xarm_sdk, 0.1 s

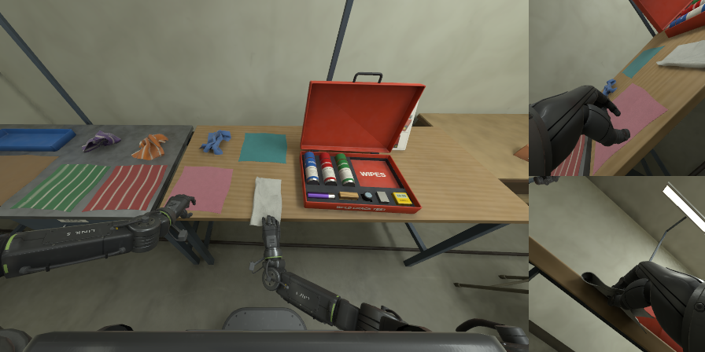R 456 -3 5, 91 9 -42, 41 4 91, 0, tips 12 35 105, 20 43 106, 1 45 108, -11 42 102, -23 40 92. L 456 261 91, 34 -5 -94, -93 16 -34, 15, tips 13 -20 105, 13 -59 105, 5 -37 62, -8 -34 56, -18 -33 50. Base. Head 0 49. Camera 129 2 643, 66 0 -75, 0 -100 0
right.set_servo_cartesian([455.7, -2.9, 5.0, 114.6, 0.2, 95.6])
right.set_gripper_position(0)
right.move_thumb(11.8, 34.6, 105.3)
right.move_index(20.1, 43.4, 105.9)
right.move_middle(0.9, 45.2, 107.5)
right.move_ring(-11.0, 41.8, 101.9)
right.move_little(-23.5, 40.2, 91.9)
left.set_servo_cartesian([455.6, 260.8, 91.4, -160.0, 0.1, -99.5])
left.set_gripper_position(161)
left.move_thumb(12.5, -20.0, 104.6)
left.move_index(13.1, -58.9, 105.4)
left.move_middle(5.0, -36.9, 62.1)
left.move_ring(-8.3, -33.8, 55.5)
left.move_little(-18.2, -33.0, 50.2)
base.move(0.0, 0.0, 0.0)
head.move(0.1, 48.8)

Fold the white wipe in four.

right.set_servo_cartesian([453.9, -3.1, 2.4, 115.0, 0.1, 95.6])
right.move_thumb(14.7, 57.5, 96.3)
right.move_index(16.6, 30.7, 101.1)
right.move_middle(3.9, 33.2, 102.5)
right.move_ring(-10.4, 39.5, 100.9)
right.move_little(-23.4, 40.4, 91.9)
left.set_servo_cartesian([455.9, 260.8, 91.2, -160.1, 0.1, -99.4])
left.set_gripper_position(160)
left.move_thumb(12.7, -20.1, 104.6)
left.move_index(13.0, -58.9, 105.4)
left.move_middle(4.9, -37.5, 61.8)
left.move_ring(-8.4, -33.9, 56.0)
left.move_little(-18.0, -33.3, 49.4)
base.move(-0.1, 0.0, 0.0)
head.move(0.2, 48.7)
